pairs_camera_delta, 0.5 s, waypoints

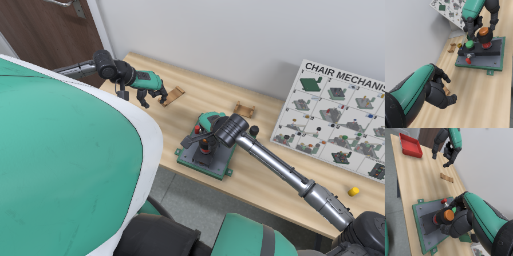R 45 34 828, 2 54 84, -31 -79 52, 27, tips 16 17 124, 15 74 125, 6 44 70, -10 40 62, -21 39 56. L -124 -83 888, 1 54 84, -93 31 -19, 21, tips 15 -21 124, 15 -72 125, 6 -44 75, -10 -40 66, -21 -39 60. Base. Camera 1664, -1 -54 -84

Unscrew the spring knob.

R: position x=-1 y=-3 z=-1 rotation rx=+0.1 ry=-26.5 rz=-40.0 grip=-15 thumb thumb_x=+0 thumb_y=+17 thumb_z=-3 index index_x=+2 index_y=-18 index_z=-4 middle middle_x=+0 middle_y=+0 middle_z=-6 ring ring_x=+0 ring_y=+1 ring_z=-6 little little_x=+0 little_y=+1 little_z=-4 | L: position x=+0 y=+0 z=+0 grip=+1 thumb thumb_x=+0 thumb_y=+0 thumb_z=+0 index index_x=+0 index_y=+0 index_z=+0 middle middle_x=+0 middle_y=+0 middle_z=+0 ring ring_x=+0 ring_y=-1 ring_z=-1 little little_x=+0 little_y=+0 little_z=-1 | base forward=+0 left=+0 turn_left=+0.0
